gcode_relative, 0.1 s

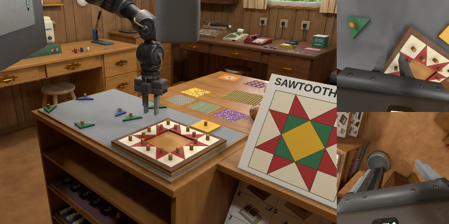R 425 -434 1302, 0 0 -100, 0 -100 0, 110. L 383 443 883, 0 0 -100, 89 -46 0, 32. Base. Camera 417 -657 1318, 2 93 -37, 100 -3 0

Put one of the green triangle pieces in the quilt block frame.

T2 G91 G1 X-14.2 Y15.4 Z-0.1 A0.0 B0.0 C0.4 S31.5
